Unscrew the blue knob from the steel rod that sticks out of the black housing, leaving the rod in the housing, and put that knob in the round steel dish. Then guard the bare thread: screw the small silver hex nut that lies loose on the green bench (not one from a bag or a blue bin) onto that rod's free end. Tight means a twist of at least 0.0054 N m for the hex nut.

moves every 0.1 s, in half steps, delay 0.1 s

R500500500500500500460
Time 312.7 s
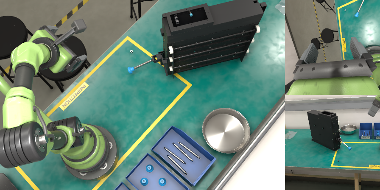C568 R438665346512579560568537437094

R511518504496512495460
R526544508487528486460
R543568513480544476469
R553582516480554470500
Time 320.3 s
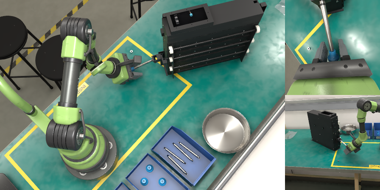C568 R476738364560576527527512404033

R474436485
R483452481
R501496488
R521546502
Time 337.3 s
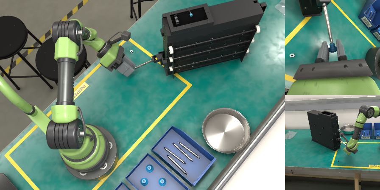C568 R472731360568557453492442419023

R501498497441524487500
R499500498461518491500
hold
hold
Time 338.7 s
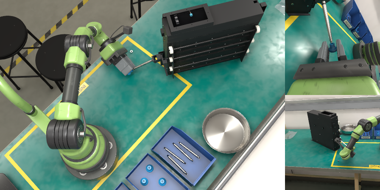C568 R471731359564538433480424439023

hold
R492504497
R482506495
R469496494
R463482490
R468464482503500501500
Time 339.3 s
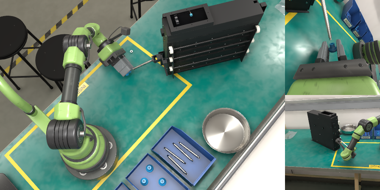C568 R468731359564538433480424439023

R480454470507500501500
R496452458513502501500
R510454449519502503500
R524458446523504503500
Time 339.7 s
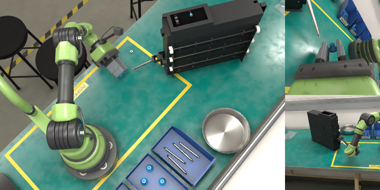C568 R465724354564542435481427435023

R535462441526504504500
R550464436530504504500
R563468430534502502500
R580472425538502503500
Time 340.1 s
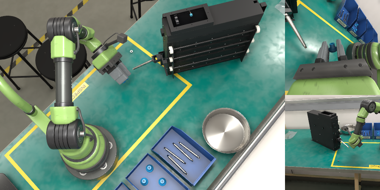C568 R471718343562553442481438424023

R595476423541504504500
R605484422542504505500
R613490425542504505500
R618498430539502504500
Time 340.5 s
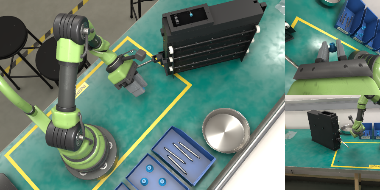C568 R487714330559567455481458411023

R620504435537502503500
R622510441535502504500
R626516444534502502500
R630520448531502501500
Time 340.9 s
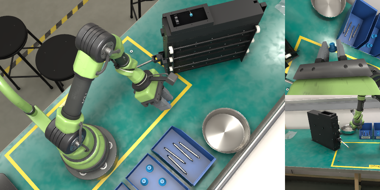C568 R508715319556577470480477405023

R633524449529502500500
R634530451524500500500
R633534454521500502500
R628538458515500500500
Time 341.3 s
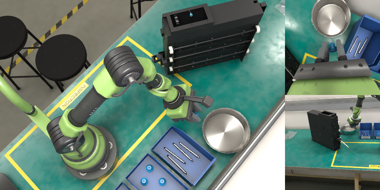C568 R529720311555582483479493402023

R620540464511500500500
R596540475
R569534482504500498500
R542522490
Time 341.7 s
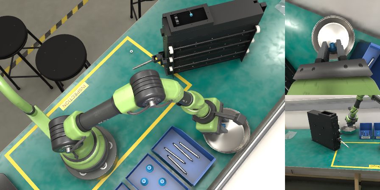C568 R547727305554583488479499402023

R522512495
hold
hold
hold
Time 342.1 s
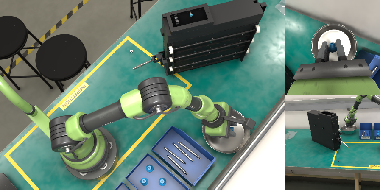C568 R551729304554583488479500402023

hold
R499518503
R500536504
R500544504
R501540502
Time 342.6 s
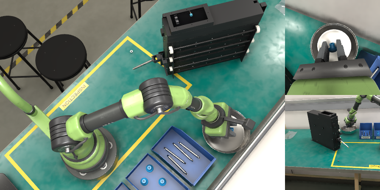C568 R551732304554583488479500402023

R500530500
R500520500
R500512500
hold
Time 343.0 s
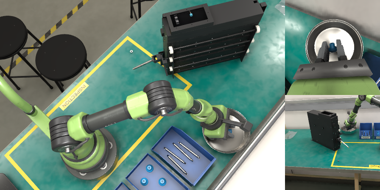C568 R551737304554583488479500402023

hold
hold
R500500500500500500514
R500498500500500500512
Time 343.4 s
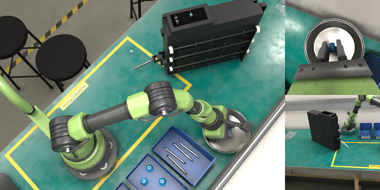C568 R551738305554583488479500402025

hold
hold
R500500500
hold
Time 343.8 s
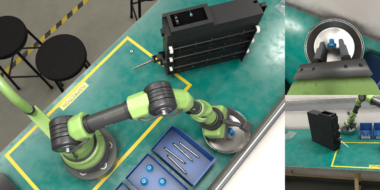C568 R551738305554583488479500402035

hold
hold
R500486500
R500472500
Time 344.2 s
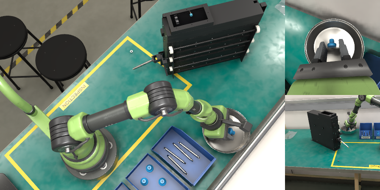C568 R551737304554583488479500402035

R500450500
R494434501
R472422506505506498500
R448420510514514496500
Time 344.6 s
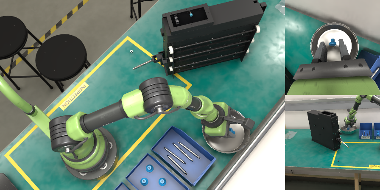C568 R550727305555583488478501402035

R426428516522524495500
R415438521529530496500
R409448527533536496500
R405454532538540496500
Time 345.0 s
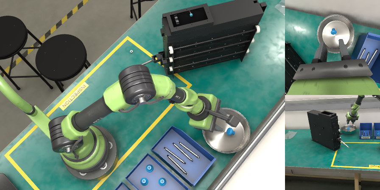C568 R537715308556582492464516408035

R402458540543544494500
R400462545548548494500
R397468553555552495500
R395474560560554497500
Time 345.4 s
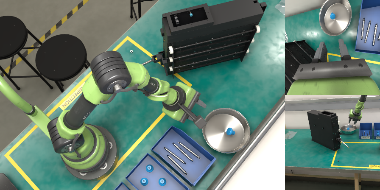C568 R520708316558581498442540429035

R397480568564554500500
R398486576567554503500
R402492584569554507500
R406500588570552510500
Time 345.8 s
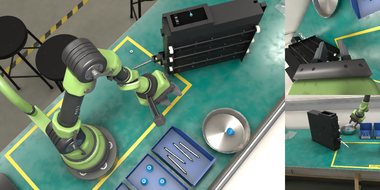C568 R503705328560579510426560469035

R411508595571552516500
R415516599573550520500
R419526608572548525500
R424534615572546529500
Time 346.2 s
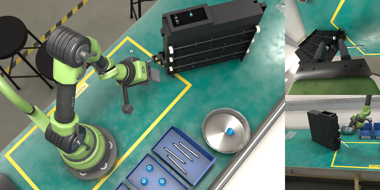C568 R489707345558577525419556518035

R428546622570544534500
R435556628566542540500
R442566631560538541500
R451572629551532541500
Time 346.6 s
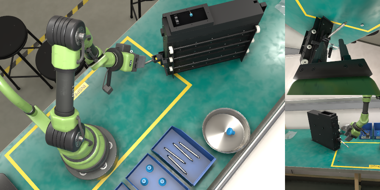C568 R478716366552575541420525555035

R461580623539524533500
R471582612528516523500
R482576587515510515500
R491562559508504507500
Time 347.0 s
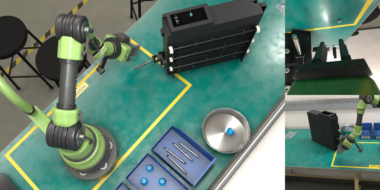C568 R473729385546574549426502567035

R497538532
R498520514
hold
hold
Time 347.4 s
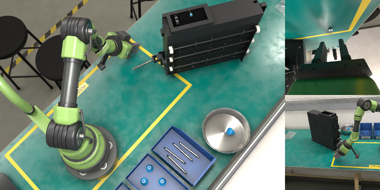C568 R472734389545574549426500567035

hold
hold
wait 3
R501516502500500500484
R501532502
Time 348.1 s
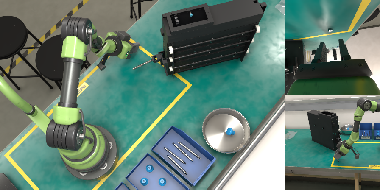C568 R472735389545574549426500567032

R501538502
R500534500
R498522501
R498514501
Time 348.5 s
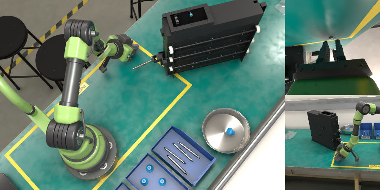C568 R472741389545574549426500567019

hold
hold
hold
R500500500500500500480
hold
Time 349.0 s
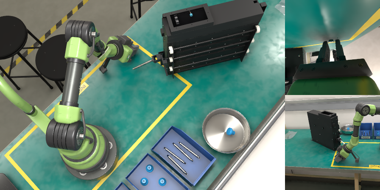C568 R472741389545574549426500567019

hold
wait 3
R500494500
R499484498499498498500
R496470486487482480500
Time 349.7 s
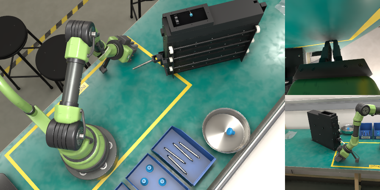C568 R472741389545574549426500567009

R491460475473464459500
R487464466457448443500
R487474462447440432500
R488486459439438427500
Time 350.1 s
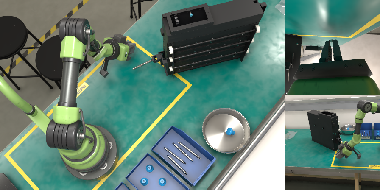C568 R471735385552571547417529547009

R489492461434438426500
R489496461428440427500
R489498461424442429500
R491500460420446429500
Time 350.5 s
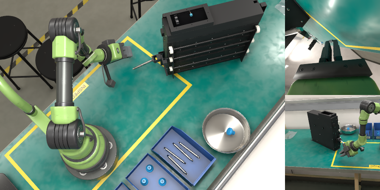C568 R469733379564564542430572498009

R491500460418448429500
R492500462412452432500
R492502462409456433500
R494502461405460435500
